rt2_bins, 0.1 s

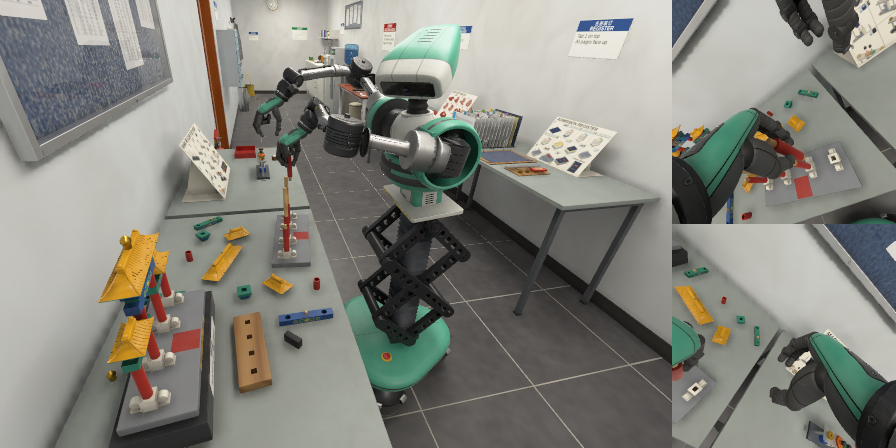R 498 -299 349, 0 0 -100, 100 8 0, 41, tips 15 19 124, 24 75 125, 6 75 125, -10 40 66, -21 39 59. L 437 -166 270, 1 1 -100, -100 -4 -1, 11, tips 15 -33 124, 24 -59 126, 6 -59 124, -10 -43 56, -22 -42 51. Base. Camera 536 983 672, -21 -84 -50, -97 22 3

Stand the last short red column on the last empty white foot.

0 128 128 128 128 128 128 146 128 128 128 128 128 128 128 128 128 128 128 128 128 128 128 129 123 112 128 128 130 255 128 128 128 128 128 128 128 128 128 128 128 128 128 128 128 128 128 128
